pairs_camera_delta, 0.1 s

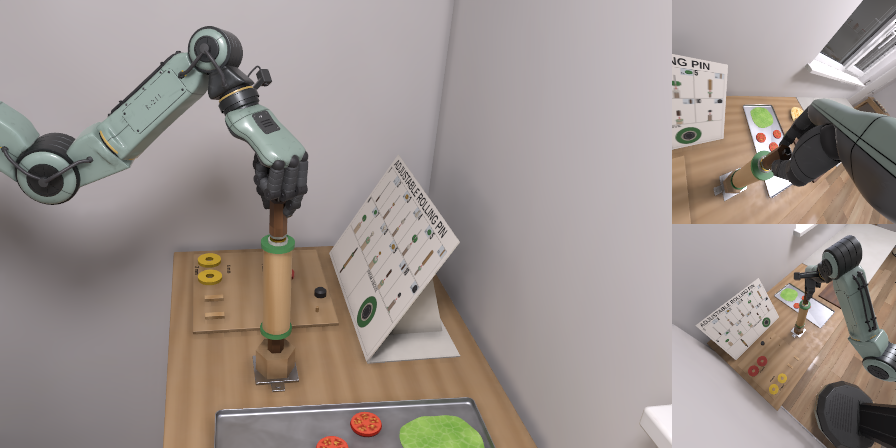R -95 -34 1121, -6 88 47, 77 34 -54, 9, tips 19 36 148, 21 76 150, 8 53 78, -13 50 70. Camera 1643, 6 -89 -46

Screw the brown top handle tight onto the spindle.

position x=+1 y=-1 z=+0 rotation rx=-1.6 ry=+17.8 rz=+9.5 grip=-9 thumb thumb_x=+2 thumb_y=+12 thumb_z=-3 index index_x=+1 index_y=-12 index_z=-3 middle middle_x=+0 middle_y=+0 middle_z=-1 ring ring_x=+0 ring_y=+0 ring_z=-1
